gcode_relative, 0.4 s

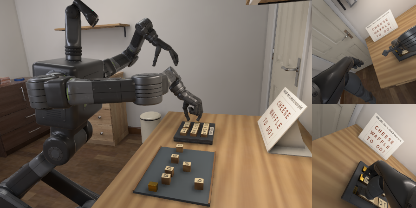R 532 109 52, 0 0 -100, 98 -18 0, 16, tips 15 25 124, 15 69 125, 7 43 71, -10 41 64, -21 39 58. L 390 320 282, 0 0 -100, -100 0 0, 96, tips 15 12 123, 21 -106 124, 4 -106 125, -13 -107 122, -28 -104 102. Base. Camera 508 -850 406, -14 95 -28, 99 14 -5

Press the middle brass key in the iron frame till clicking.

T1 G91 G1 X-1.0 Y-0.1 Z-14.0 A0.0 B0.0 C0.0 S16.4
T1 M100 (middle) -0.9 0.8 1.0
T1 M100 (ring) 0.3 -0.4 1.0
T1 M100 (little) -0.1 -0.1 1.0
T2 G91 G1 X-0.5 Y-0.1 Z0.2
